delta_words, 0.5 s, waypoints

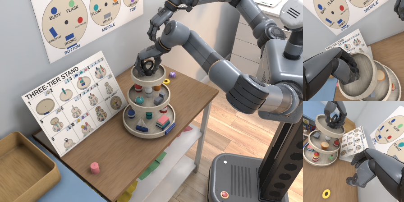R 40 666 1164, 0 100 0, -88 0 -47, 42, tips 17 18 124, 26 76 125, 6 76 125, -13 40 67. L -11 676 922, 1 100 -1, 96 -1 -26, 21, tips 18 -29 123, 25 -65 124, 6 -68 124, -14 -64 121. Base. Camera 970, 0 68 74, 100 0 0

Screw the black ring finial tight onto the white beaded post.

R left 1 tipaway 0 open 1t500500500i500500500m500501500r500500500 L left 2 up 1 near 3 tipaway 1 cw 61 close 15t500485495i499509498m500505499r500502500 B500500500
